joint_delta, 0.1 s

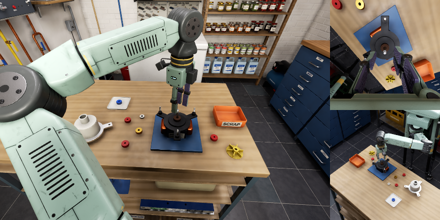R joints -39 115 71 105 61 100 -118, 632 -148 151, 0 0 -100, 71 -70 0, 42. Torso joints 595. Base. Camera 239 -17 474, 75 -16 -65, -21 -98 0

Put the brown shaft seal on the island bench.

R495485516523516481499500 B500500500
